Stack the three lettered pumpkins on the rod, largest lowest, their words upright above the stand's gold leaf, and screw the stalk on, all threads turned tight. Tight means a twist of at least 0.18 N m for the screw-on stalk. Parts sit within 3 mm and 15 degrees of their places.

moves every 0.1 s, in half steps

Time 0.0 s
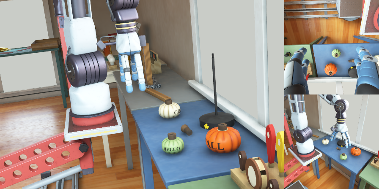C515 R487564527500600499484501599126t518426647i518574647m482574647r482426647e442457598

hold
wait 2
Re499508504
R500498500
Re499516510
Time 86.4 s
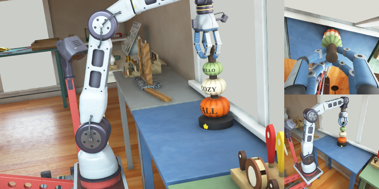C515 R554561594501600500537500407024t519481647i518520647m482508642r482493642e463525598

Rt500499500i500500499m500503500r500497500
Ri500501500
Rt500495500i500504500m500506501r500494501
Rt500493500i500507500m500512503r500487503
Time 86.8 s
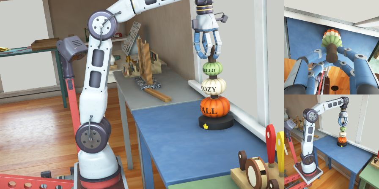C515 R554561594500600500537500407027t519479647i518522647m482511642r482490643e463525598

Rt500495500i500506500m500512504r500486504
Rt500499500i500502500m500510503r500489503
R498498500t500506500i500494500m500500502r500501502
R498498498t500510500i500490500m500493501
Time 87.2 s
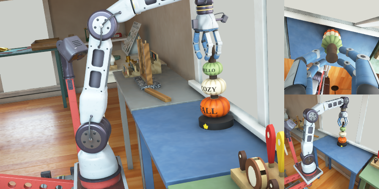C515 R553561594500600500537500407034t519476647i518526647m482523646r482477646e463525598

R498498498500502500500i500488500m500491501r500506500
Rt500506500i500495500m500495500r500506500
R500500500500506500500t500503499i500498499r500502499
R500502502500514502500t500511495i500486494m500489495r500512495
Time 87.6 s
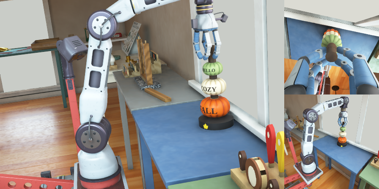C515 R553561594500600500535500406023t519481648i518520647m482515647r482484647e463525598

R499502504500522502500t500520491i500474488m500477489r500523489
R499504504500528500500t500525488i500466483m500471484r500528485
R499504504500534500500m500480488r500520489
R499504504500536500500m500481489
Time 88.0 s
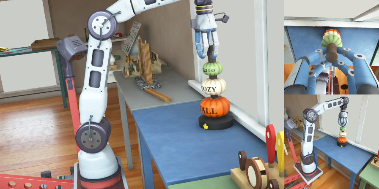C515 R553561595500600500517500401020t518482647i518519646m482505642r482494642e463525598

R499504504500536500500
R499504504500534500500
R499504504500536500500
R501504504500536502500
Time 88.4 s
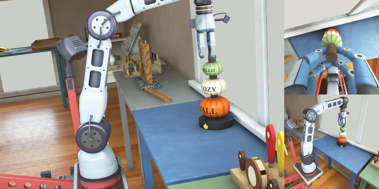C515 R553561596501600500492500400020t518482647i518519646m482505642r482494642e462525599

R501504504500530502500
R500504502500522502500
R500504500500516500500
R500504500500514500500
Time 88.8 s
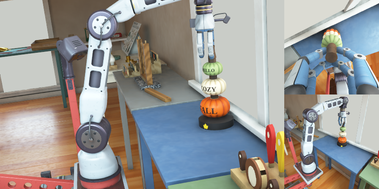C515 R553561596500600500476500403020t518482647i518519646m482505642r482494642e462525599

R500504500500514502500
R500504500500514502500
R500504500
R500504500500506500500
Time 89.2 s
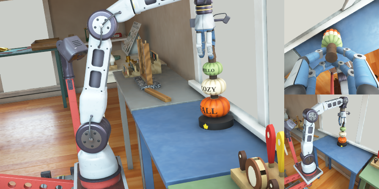C515 R553561597500600500469500405020t518482647i518519646m482505642r482494642e463525599

hold
hold
R500500500500500500500
hold
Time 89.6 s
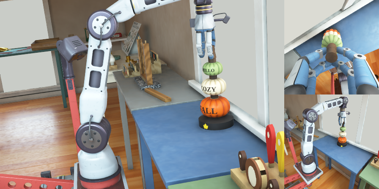C515 R553561597501600500468501405020t518482647i518519646m482505642r482494642e462525599

Ri499467484
Rt501524489i499467484
Rt501521491i499471487m500484491r500516491
Rt500509497i499487496m500493497r500507497
R500502498500502502500t500499500i500500501m500501500r500499500
Ri500501500m500501500r500499500
Rm500501500r500498500
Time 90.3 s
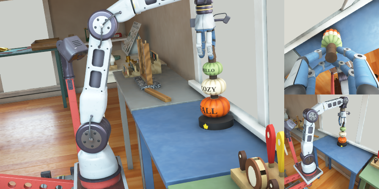C515 R553561597500600500468500405025t517480647i518521647m482507643r482492643e463525599

Rt500500499m500501500
R500502500t500499500i500502500m500502500r500498500
Rt501495500i500506500m500509501r500492501
Rt501491500i500511500m500516503r500485503
Rt501488499i500511499m500520503r500481503
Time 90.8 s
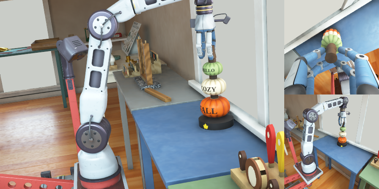C515 R553561597500600500468500405035t518475647i518526647m482514644r482485644e463525599

Rt500489500i500511500m500519503r500482503
Rt500490500i500510500m500517501r500484501
Rt500495500
Ri500503500r500493500
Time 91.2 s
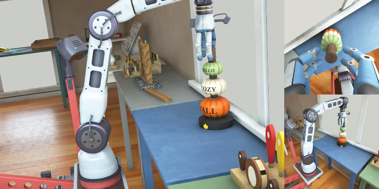C515 R553561597500600500468500405060t518462647i518538647m482535646r482465646e463525599

Ri500499500
Ri500499500
hold
R500496500
R500492500
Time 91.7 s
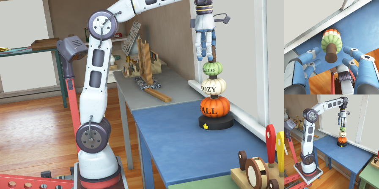C515 R553561597500600500468500405060t518462646i518538647m482538646r482462646e463525599

R500480500
R500464500
R500444500
R500430500
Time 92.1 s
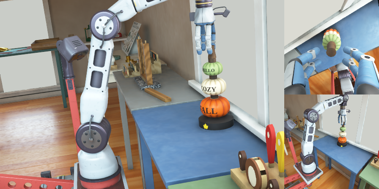C515 R553554597500600500468500405060t518462646i518538647m482538646r482462646e465526599

R500422500
R502434500
R500464500500500500500
R500490500
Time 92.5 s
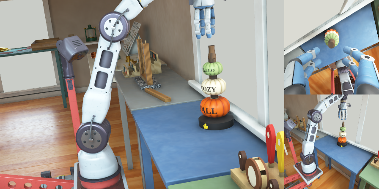C515 R553541597500600500468500405060t518462646i518538647m482538646r482462646e473528599

hold
hold
hold
hold
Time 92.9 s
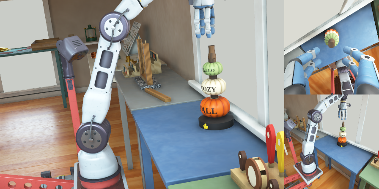C515 R553541597500600500468500405060t518462646i518538647m482538646r482462646e473528599

hold
hold
hold
hold
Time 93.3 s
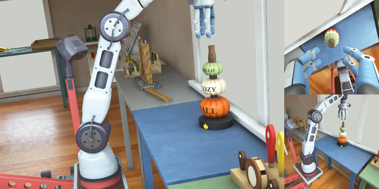C515 R553541597500600500468500405060t518462646i518538647m482538646r482462646e473528599

hold
hold
hold
hold
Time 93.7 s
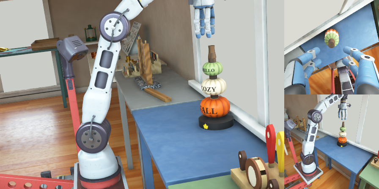C515 R553541597500600500468500405060t518462646i518538647m482538646r482462646e473528599

done
